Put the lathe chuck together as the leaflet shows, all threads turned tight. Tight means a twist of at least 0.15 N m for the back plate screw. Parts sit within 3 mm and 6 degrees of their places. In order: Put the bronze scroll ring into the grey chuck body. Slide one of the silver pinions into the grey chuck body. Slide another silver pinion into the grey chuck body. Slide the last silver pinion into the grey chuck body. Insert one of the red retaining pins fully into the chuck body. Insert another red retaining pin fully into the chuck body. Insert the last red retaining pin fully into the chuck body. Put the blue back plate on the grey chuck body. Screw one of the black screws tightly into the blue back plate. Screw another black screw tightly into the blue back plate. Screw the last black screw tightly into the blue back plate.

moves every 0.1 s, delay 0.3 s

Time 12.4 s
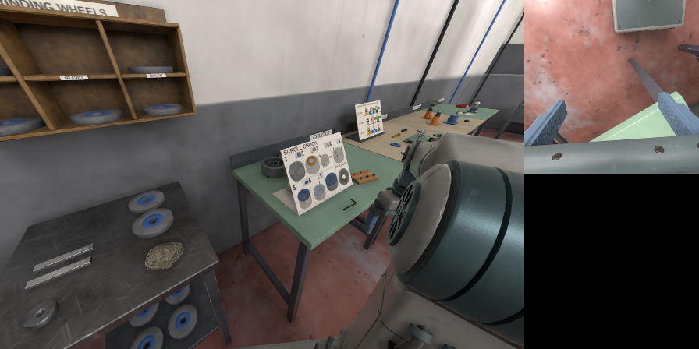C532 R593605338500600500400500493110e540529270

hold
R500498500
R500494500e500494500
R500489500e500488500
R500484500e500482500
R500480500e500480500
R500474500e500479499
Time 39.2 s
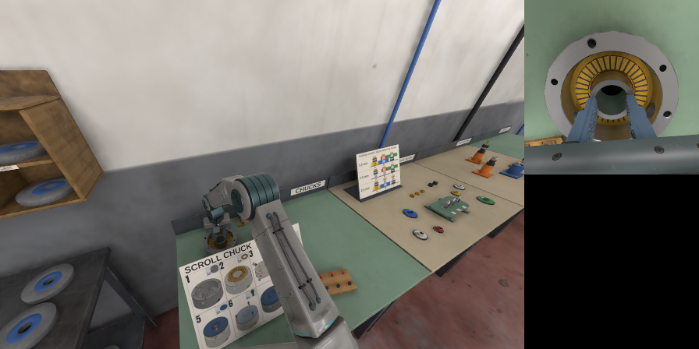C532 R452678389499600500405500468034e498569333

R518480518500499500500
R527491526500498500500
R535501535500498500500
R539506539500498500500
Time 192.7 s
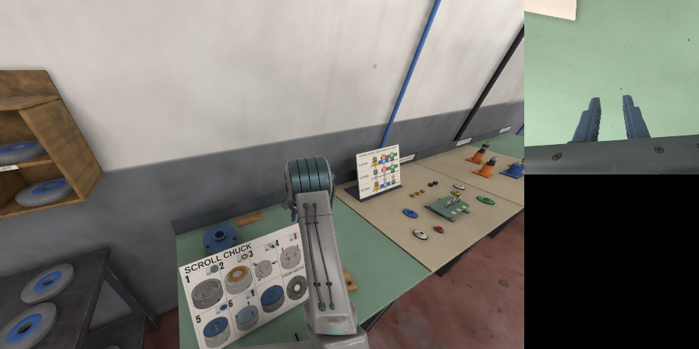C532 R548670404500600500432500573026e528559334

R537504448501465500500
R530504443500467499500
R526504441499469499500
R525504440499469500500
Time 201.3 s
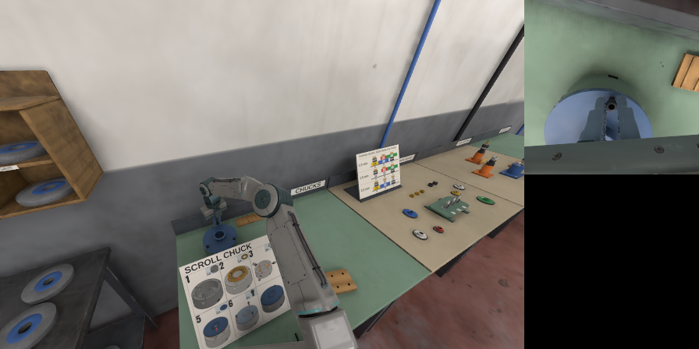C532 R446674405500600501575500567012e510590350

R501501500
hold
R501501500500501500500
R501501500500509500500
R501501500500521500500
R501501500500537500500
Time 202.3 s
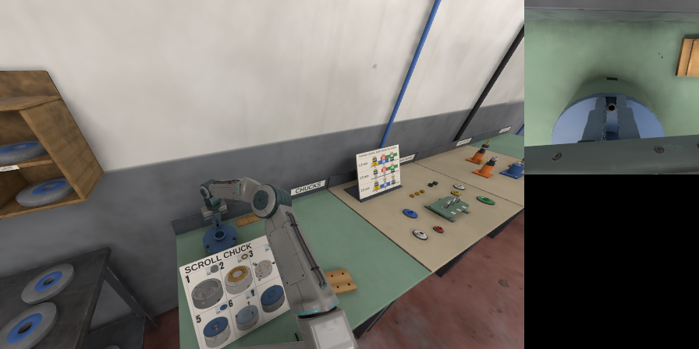C532 R446676405499600501591500542012e509590350

R500501499499561500500
R500501500500561500500
R500501500500561500500
R500501500500561500500
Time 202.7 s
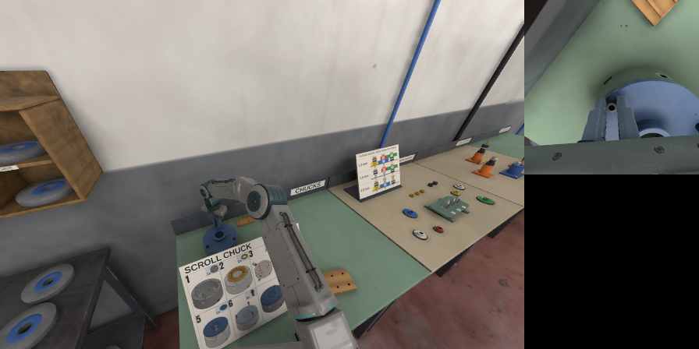C532 R446676405500600501591501458012e504587347

R499501500500561500500
R499501500500561500500
R499501500500561500500
R499501501500561500500
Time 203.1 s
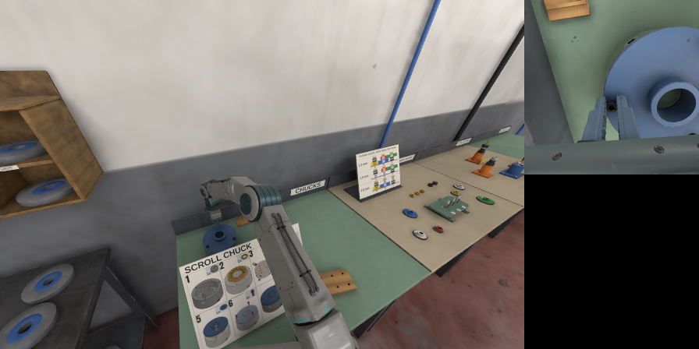C532 R446676405500600501525501403012e500584344

R499501501500560500500
R499501501500560500500
R499501501500561500500
R500501501500561500500
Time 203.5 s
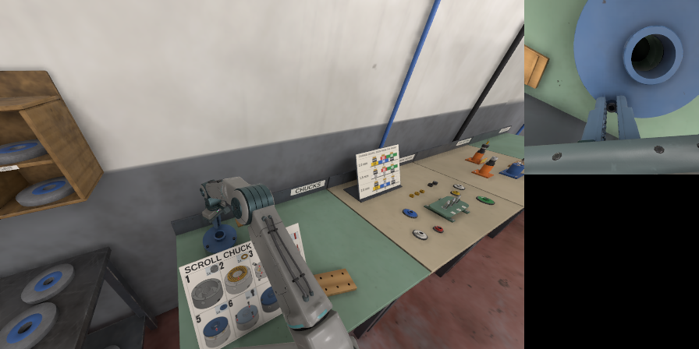C532 R446676405500600500441500419012e495583341

R500501502501561500500
R500501502501561500500
R500501502501561500500
R500501501500561500500
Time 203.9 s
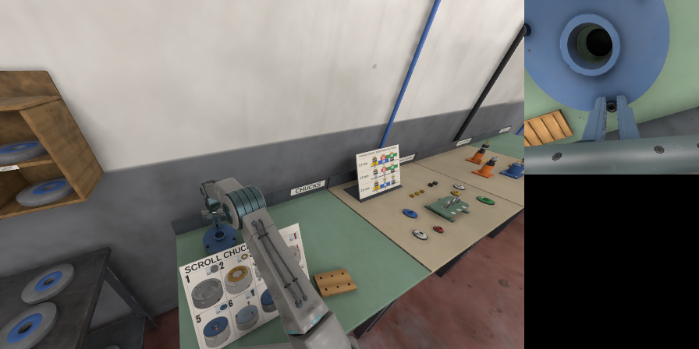C532 R446676405500600500400500494012e490583337

R501501501500561500500
R501501501501561500500
R501500501501561499500
R501500501500561499500
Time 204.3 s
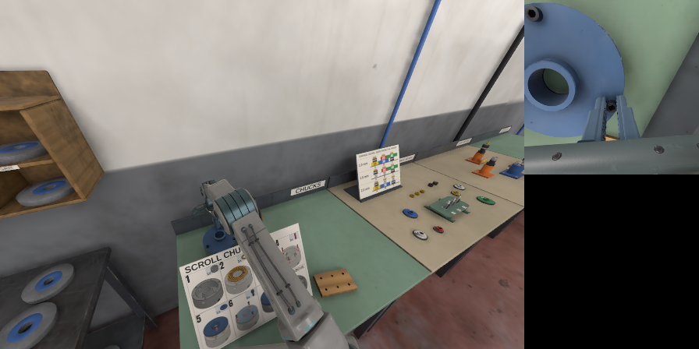C532 R445676405500600500433500574012e485583334

R501500501500560500500
R501500500500560500500
R501500500500557500500
R501500500500544500500
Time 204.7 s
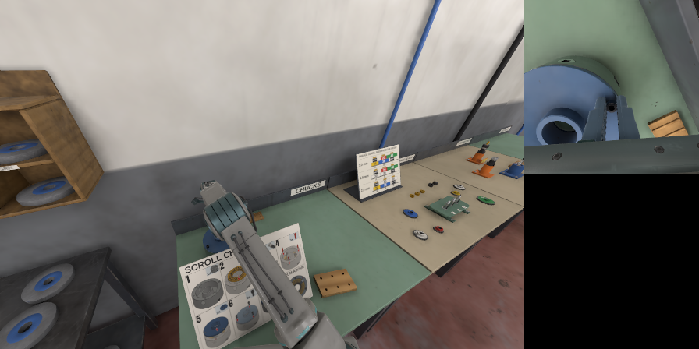C532 R445676405500600500525500597012e479585330

R501500500500530500500
R501500500500515499500
R501500500500505499500
hold
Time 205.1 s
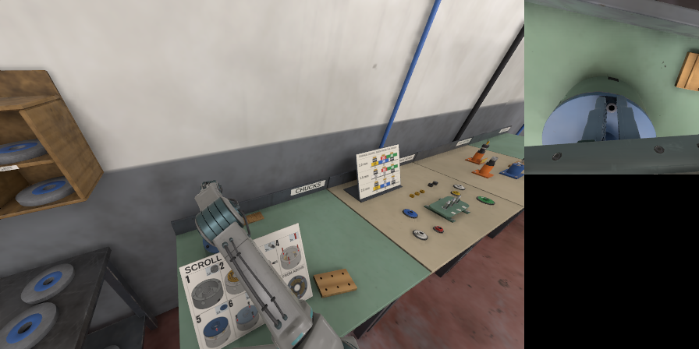C532 R445676405499600500580500560012e476586328

R501500500500500500500
R501500500500500500510
R501500500500500500509
hold
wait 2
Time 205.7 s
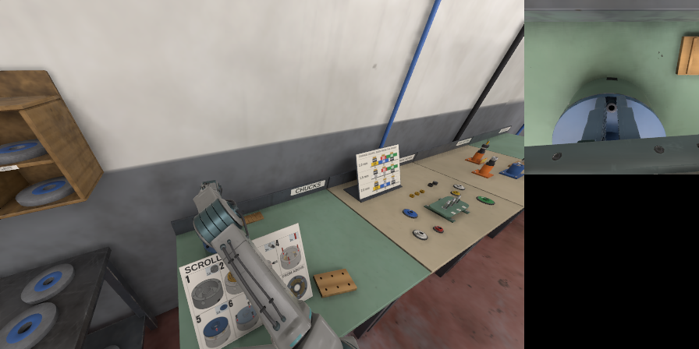C532 R445676405500600500588500548012e475587328

hold
R500500500500498500500
R500500500500491500500
R500500500500482500500
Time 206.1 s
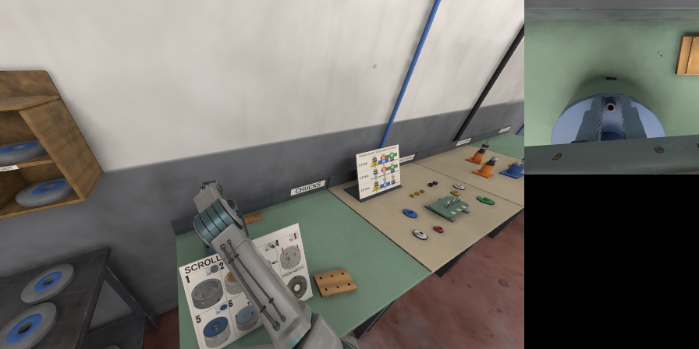C532 R446677405500600500588500548021e475587328

R500499500500467500500
R500500499500453500500
R500500500500446500500
R500499500500443500500
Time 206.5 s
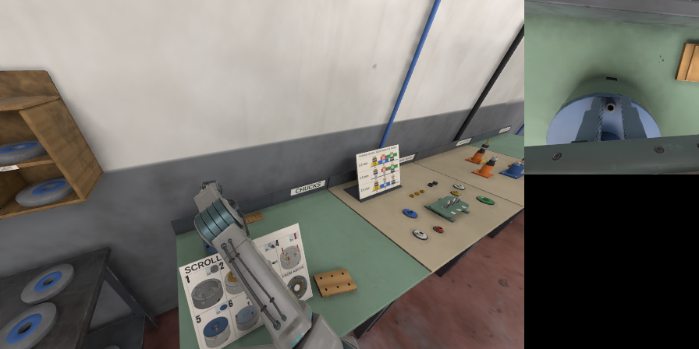C532 R446677405500600500581500559021e476587328

R500499500500442500500
R501500500500443500500
R501500500500443500500
R500500500500443500500
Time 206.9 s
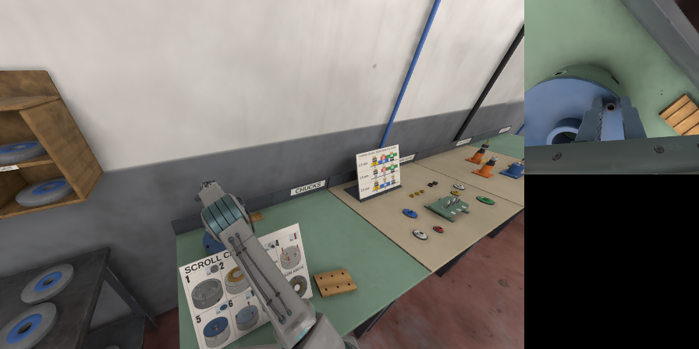C532 R445677405500600500519500598021e480585331

R500499500500443500500
R500500500499443500500
R500500500499442500500
R500500500500442500500
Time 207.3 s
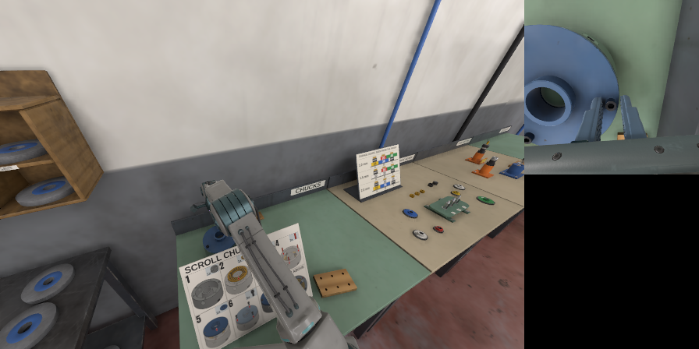C532 R446677405500600501432499574021e485583334

R500499499500443500500
R500500499500443500500
R501501500500443500500
R501500500500443500500
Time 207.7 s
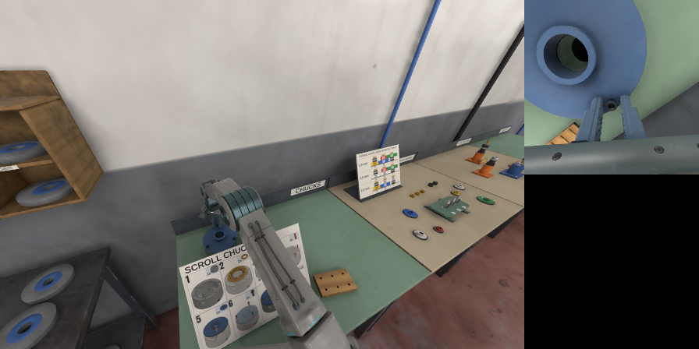C532 R446676405500600500400500509021e489583337

R500500500500443500500
R500500500500442500500
R500500500500442500500
R500499500500443500500
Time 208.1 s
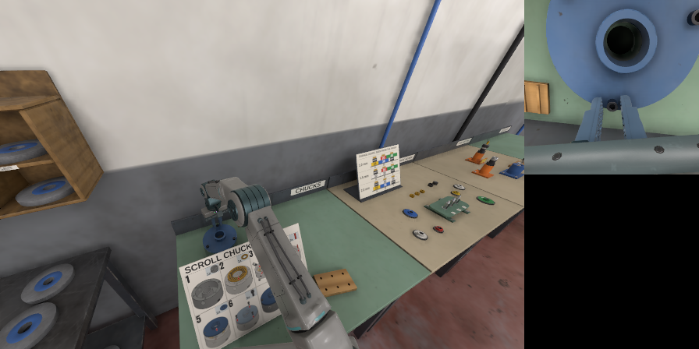C532 R446676405500600501426500433021e494583340

R500499500500443500500
R500500500500443500500
R500500500500443500500
R501500500500443500500
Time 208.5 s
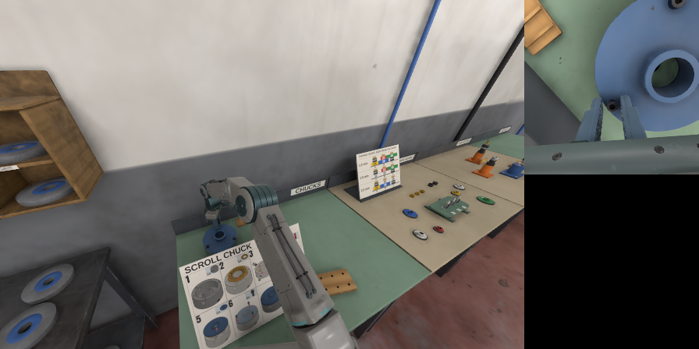C532 R446676405500600501501501400021e498584343

R500500500500442500500
R500500500500442500500
R500500500500443500500
R500500500500443500500
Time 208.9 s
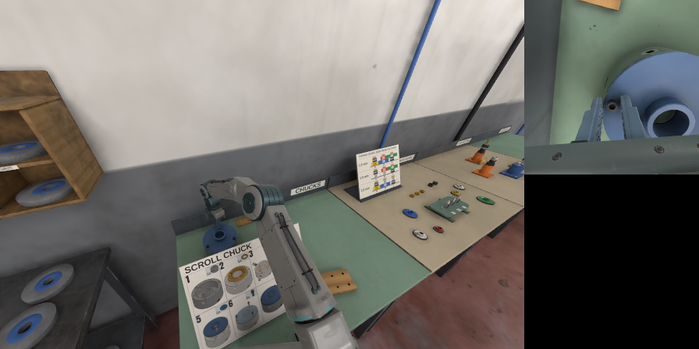C532 R446676405500600500581500441021e504587347

R500500500500444500500
R500500500500447500500
R501500500500459500500
R501499500500473500500
